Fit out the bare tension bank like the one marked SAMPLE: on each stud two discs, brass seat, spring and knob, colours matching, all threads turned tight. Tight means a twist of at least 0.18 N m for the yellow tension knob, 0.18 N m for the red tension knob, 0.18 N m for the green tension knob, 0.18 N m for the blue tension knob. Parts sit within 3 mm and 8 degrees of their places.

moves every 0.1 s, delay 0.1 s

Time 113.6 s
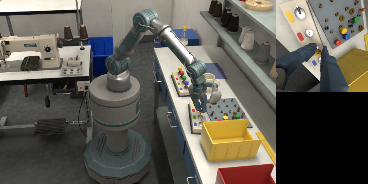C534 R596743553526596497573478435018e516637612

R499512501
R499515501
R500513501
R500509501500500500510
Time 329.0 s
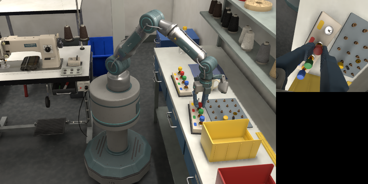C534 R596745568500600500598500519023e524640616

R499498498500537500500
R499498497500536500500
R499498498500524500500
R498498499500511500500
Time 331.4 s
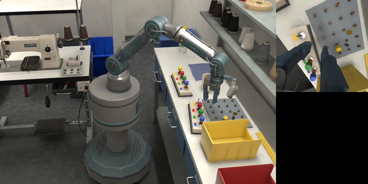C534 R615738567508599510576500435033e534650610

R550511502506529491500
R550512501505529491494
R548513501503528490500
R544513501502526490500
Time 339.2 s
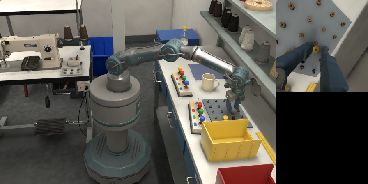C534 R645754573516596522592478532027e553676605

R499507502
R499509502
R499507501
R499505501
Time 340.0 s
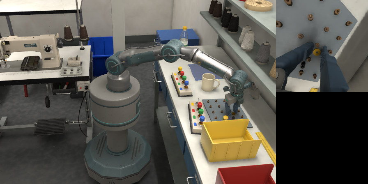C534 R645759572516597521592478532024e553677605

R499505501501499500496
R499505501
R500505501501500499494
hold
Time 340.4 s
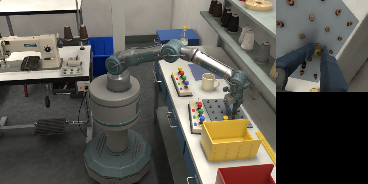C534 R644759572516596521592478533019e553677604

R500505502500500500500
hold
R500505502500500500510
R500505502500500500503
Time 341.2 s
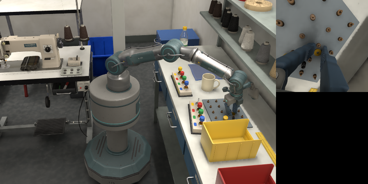C534 R644759572514596522590478539021e554679604

R498505503500490500497
hold
hold
hold
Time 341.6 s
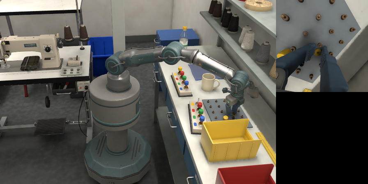C534 R644759572512597523585478548019e554680604

R499505503501499500495
hold
hold
hold
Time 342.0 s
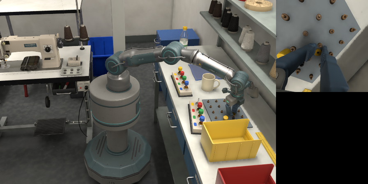C534 R644759572513596523585477548018e554680604

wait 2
R499503503
R499501503
R499499503
R499495503
R499489503
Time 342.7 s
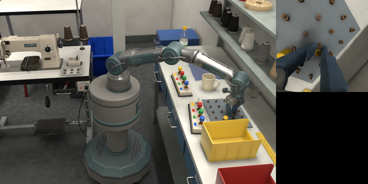C534 R644759573512596524585478548018e554680604

R497482501500499500500
R492482501500494500500
R487485501500489501500
R481489502501483501500
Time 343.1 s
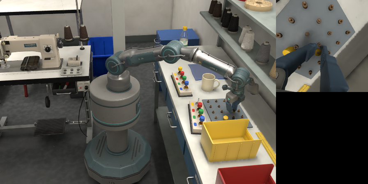C534 R641753573510596525581478555018e553678604

R476491502501479501500
R471493504501474501500
R469492505501471502500
R469490506501469502500
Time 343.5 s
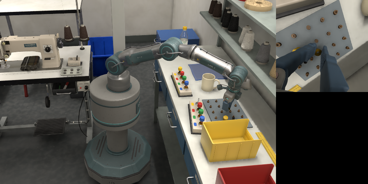C534 R630750574499596527556478580018e550673604

R469490506500469501500
R470489507500468501500
R471488507500468501500
R472488507500468501500
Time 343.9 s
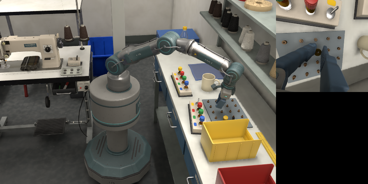C534 R618746576487596524515478596018e546665607

R472488507500469500500
R473488507500469500500
R473488507500469500500
R473489507500468500500
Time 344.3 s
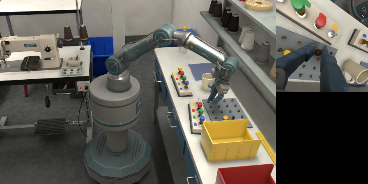C534 R607742578478596516470478593018e541655613

R473489507500469500500
R474491507501470500500
R476493507501473500500
R479496505500477500500
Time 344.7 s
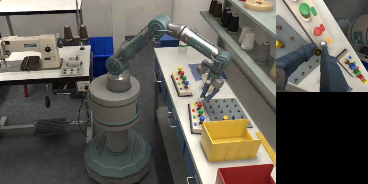C534 R596739581474596506434478571018e533645618

R483498504500482501500
R489500503500488501500
R493501502500493500500
R495502502500496500500
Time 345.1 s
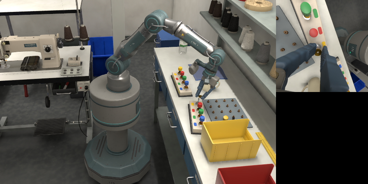C534 R591739582473596501421478557018e530642621

R497502502500498500500
hold
R499500501
hold
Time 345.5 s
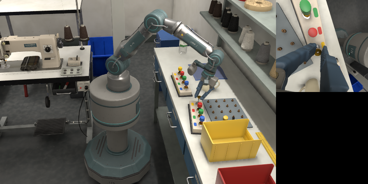C534 R590740582473596500420478555018e530641621

R499499501
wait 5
R498501501
R497503502
R498504502
R499503501
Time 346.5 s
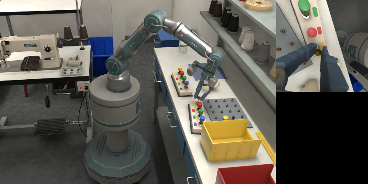C534 R590742582473596500420478555018e530641621

R499502501
hold
hold
hold
R499502501
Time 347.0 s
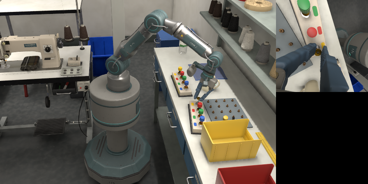C534 R590742582473596500420478555018e530642621

R499506501
R499512501
R499516501
R499514501
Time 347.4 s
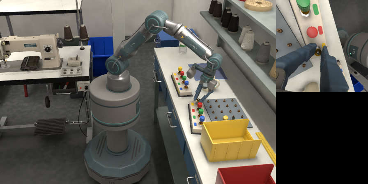C534 R590747582473596500420477555018e531643620

R500509501500500500510
R499503501500500499509
hold
hold
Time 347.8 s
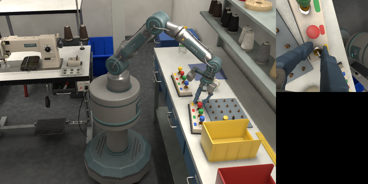C534 R590750582474596500420478555027e532644620

hold
R499498501
R498498502
hold
hold
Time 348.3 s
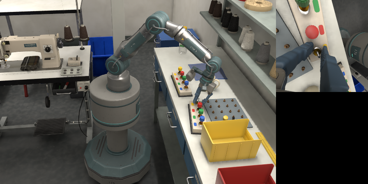C534 R589750582474596500420478555027e532643620

hold
R499493501
R499486501
R500477501500499500500
R501472500
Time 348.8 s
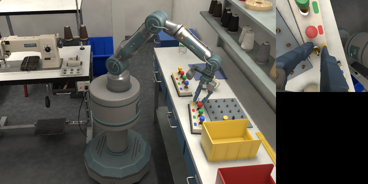C534 R590745582474596500419478555027e530642621

R505474497499496500500
R511479493499491499500
R519488488498485499500
R527495483497480498496
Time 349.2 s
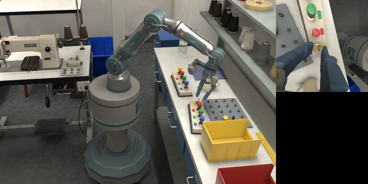C534 R594737579475597496413480545027e530642622

R537501477497475497500
R544505472497471495500
R548510470497469494500
R549512470497468494495
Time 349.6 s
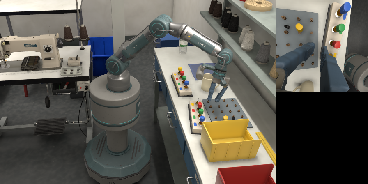C534 R612739568485598484401486508023e539651618

R548513470498468494500
R546514472499470494500
R539513476499474494500
R532512482499479495500
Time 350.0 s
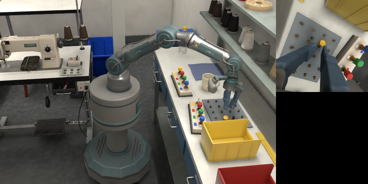C534 R632745557500598480406493466018e548663612

R521510488499486496500
R512509493500492497500
R506506496500496498500
R502504499
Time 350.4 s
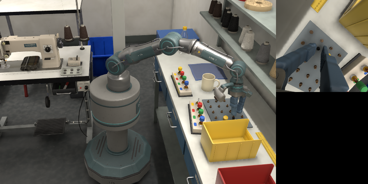C534 R638749553506598480412496452018e551670609

hold
R499499501
R499499501
hold
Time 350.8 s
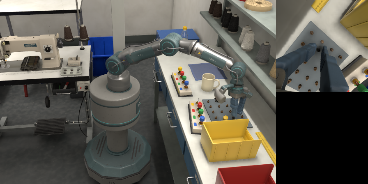C534 R639750553507598480412496452018e551670609

hold
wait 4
R499500500500503500500
R499503499500505500500
R499507499500504500500
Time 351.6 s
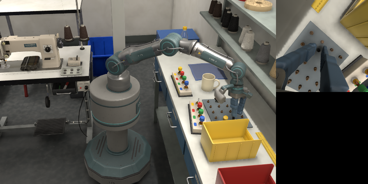C534 R639751552506598480411496455018e552671609

R499511500
R499513501
R499512501
R499508501
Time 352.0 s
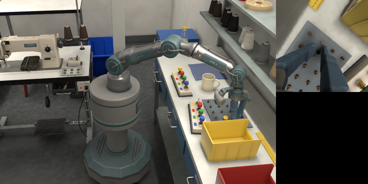C534 R639756552506598480410496457018e553673608

R499505501500500500497
R500503502
R501501502
R501499502
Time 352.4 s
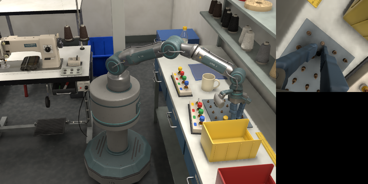C534 R639759552505598480410496457015e553674608

hold
hold
R499499501499500499497
hold
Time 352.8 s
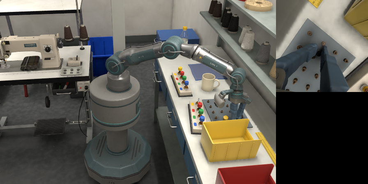C534 R639759552506598480410496457013e553674608

R499499501500500500500
hold
R499499501500500500497
R499499501500500500505
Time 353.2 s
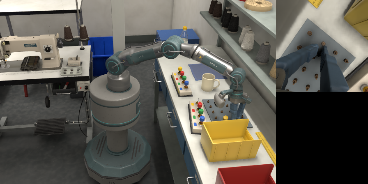C534 R639759552506598480410496457013e553674608

hold
hold
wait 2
R499495501
R499490501
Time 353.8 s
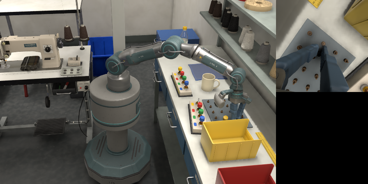C534 R639759552506598480410496457012e553674608

R498480502
R495473504500499499500
R488471507500498498500
R480473511500497498500
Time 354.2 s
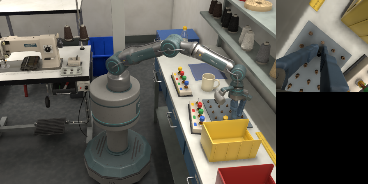C534 R638751553507598480410497456012e550667610

R470477518500497498500
R461480524500496499500
R452483530500496500500
R447486533501496501500
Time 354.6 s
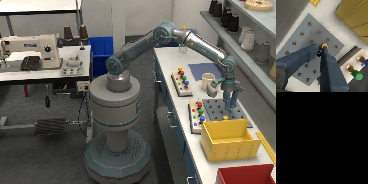C534 R625742561511597480413500451012e535647617

R447489534501496502500
R450492531500497503500
R458495527500497503500
R466498521
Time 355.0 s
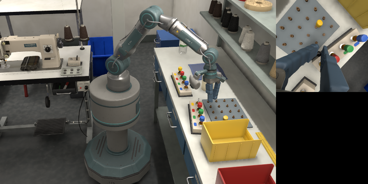C534 R603738574510597480415498447012e519633627

R477500515501499502500
R485501510
R492502506500499501500
R496502503
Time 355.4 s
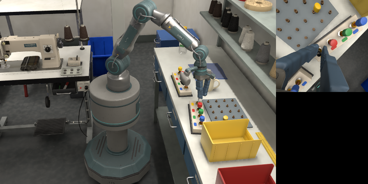C534 R594739579509598481416497446012e514630629

hold
R499500501
hold
hold
hold
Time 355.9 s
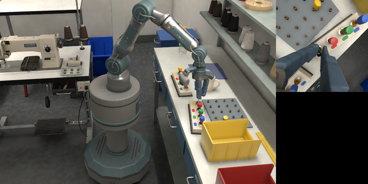C534 R594740579509598481417497445012e514630629

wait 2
R500500500
R501502499
R500504499
R499504500
R499502501
